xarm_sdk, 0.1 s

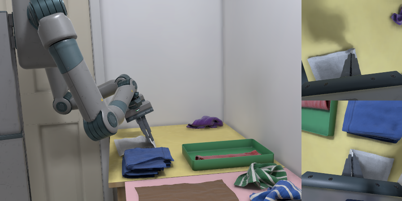R 477 -62 824, 34 -6 -94, -93 15 -35, 4. L 511 152 824, 34 -5 -94, 93 -15 34, 2. Base. Camera 6 -1509 1267, 31 93 -17, 94 -32 -5
right.set_servo_cartesian([477.2, -61.6, 824.2, -159.8, -0.2, -99.1])
right.set_gripper_position(26)
left.set_servo_cartesian([510.6, 152.0, 823.7, 160.1, 0.0, 80.9])
left.set_gripper_position(15)
base.move(0.0, 0.0, 0.0)

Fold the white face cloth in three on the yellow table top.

right.set_servo_cartesian([455.5, -57.6, 816.3, -155.0, -0.1, -99.1])
right.set_gripper_position(39)
left.set_servo_cartesian([488.6, 155.5, 815.1, 155.3, -0.1, 80.9])
left.set_gripper_position(0)
base.move(0.1, 0.0, 0.0)
